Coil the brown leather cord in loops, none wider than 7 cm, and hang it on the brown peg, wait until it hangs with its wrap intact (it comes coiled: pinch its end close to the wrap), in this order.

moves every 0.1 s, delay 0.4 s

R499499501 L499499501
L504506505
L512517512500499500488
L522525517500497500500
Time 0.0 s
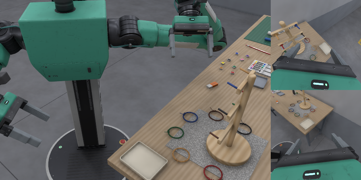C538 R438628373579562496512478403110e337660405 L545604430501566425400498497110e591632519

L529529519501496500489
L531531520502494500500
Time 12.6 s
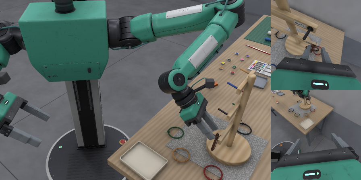C538 R438628373578562496512478403110e337660405 L562654392562569464455493411038e586585479

L462476516501512502500
L464480516502513502540
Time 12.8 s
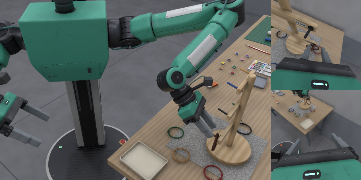C538 R438628373578562496512478403110e337660405 L558650394562569463455493411038e585583479

L468483514502510501540
L476488509501506501529
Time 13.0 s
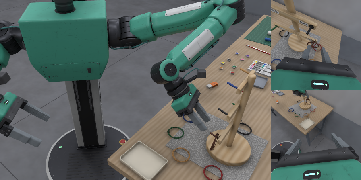C538 R438628373579562496512478403110e337660405 L554646397561570463453494412038e585582479

L488494504500503500500
L497498502500501500500
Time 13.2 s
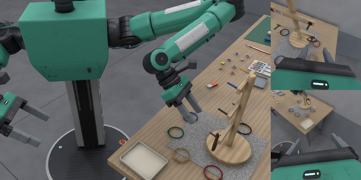C538 R438628373579562496512478403110e337660405 L544640401556571457444494418074e584579482

hold
L500499501
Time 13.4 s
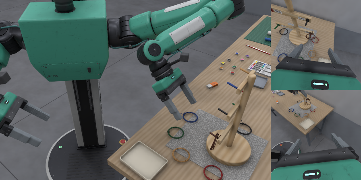C538 R438628373579562496512478403110e337660405 L537637404552572454439494421110e583576481

hold
hold
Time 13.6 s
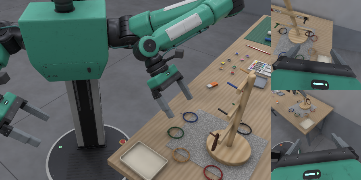C538 R438628373579562496512478403110e337660405 L536636404552572453437494422110e583576481

hold
hold
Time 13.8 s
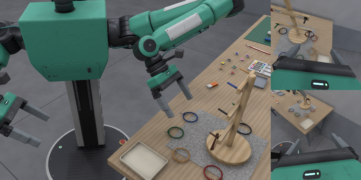C538 R438628373579562496512478403110e337660405 L536636404551572453437494422110e583576481

hold
hold
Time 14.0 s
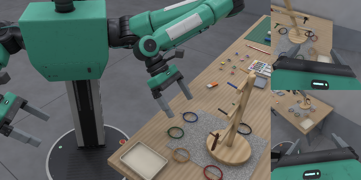C538 R438628373579562496512478403110e337660405 L536636404551572453437494422110e583576481

hold
hold
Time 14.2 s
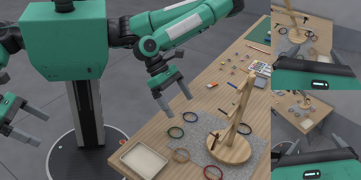C538 R438628373579562496512478403110e337660405 L536636404551572453437494422110e583576481

hold
hold
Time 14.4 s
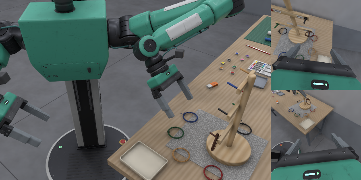C538 R438628373579562496512478403110e337660405 L536636404551572453437494422110e583576481

hold
hold
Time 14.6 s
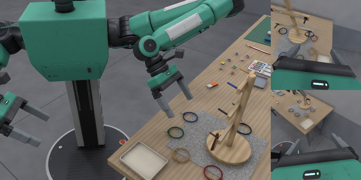C538 R438628373579562496512478403110e337660405 L536636404551572453437494422110e583576481

hold
hold
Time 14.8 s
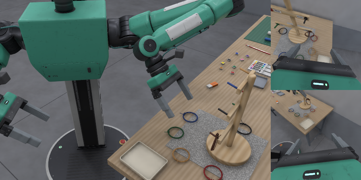C538 R438628373579562496512478403110e337660405 L536636404551572453437494422110e583576481

hold
hold
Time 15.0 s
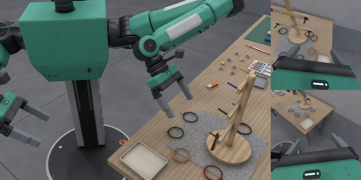C538 R438628373579562496512478403110e337660405 L536636404551572453437494422110e583576481

hold
hold
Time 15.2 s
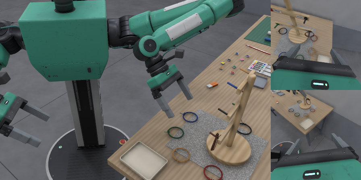C538 R438628373579562496512478403110e337660405 L536636404551572453437494422110e583576481

hold
hold
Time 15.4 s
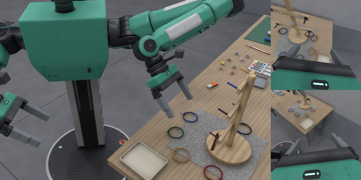C538 R438628373579562496512478403110e337660405 L536636404551572453437494422110e583576481

hold
hold
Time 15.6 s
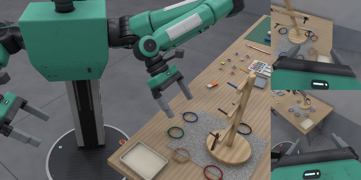C538 R438628373579562496512478403110e337660405 L536636404551572453437494422110e583576481

hold
hold
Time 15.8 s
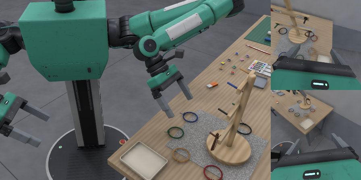C538 R438628373579562496512478403110e337660405 L536636404551572453437494422110e583576481

hold
hold
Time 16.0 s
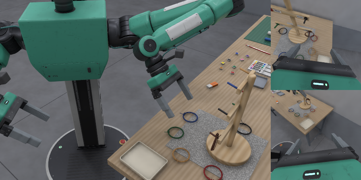C538 R438628373579562496512478403110e337660405 L536636404551572453437494422110e583576481

hold
hold
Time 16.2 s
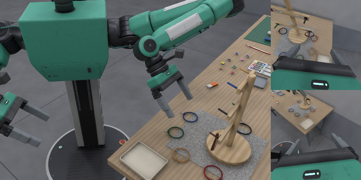C538 R438628373579562496512478403110e337660405 L536636404551572453437494422110e583576481

hold
hold
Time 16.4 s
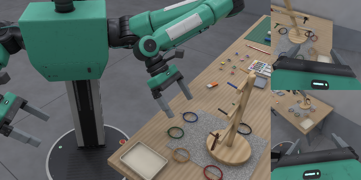C538 R438628373579562496512478403110e337660405 L536636404551572453437494422110e583576481

hold
hold
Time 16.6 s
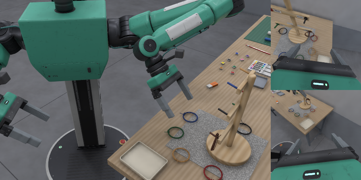C538 R438628373579562496512478403110e337660405 L536636404551572453437494422110e583576481

hold
hold
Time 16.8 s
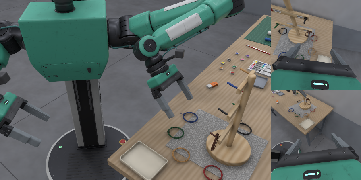C538 R438628373579562496512478403110e337660405 L536636404551572453437494422110e583576481

done
